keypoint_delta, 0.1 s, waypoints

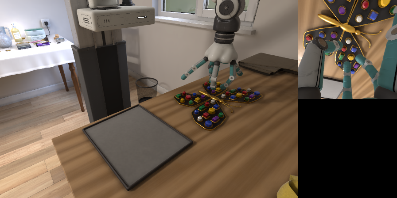R 241 292 593, 0 100 0, 11 0 -99, 40, tips 0 -29 147, 113 -37 129, 16 22 147, -17 23 147, -112 -36 129. Camera 385, -1 52 86, 100 2 0

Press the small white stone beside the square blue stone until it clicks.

R492457509499499503500499494t500500500i500500500m501502499r500500501l501500501
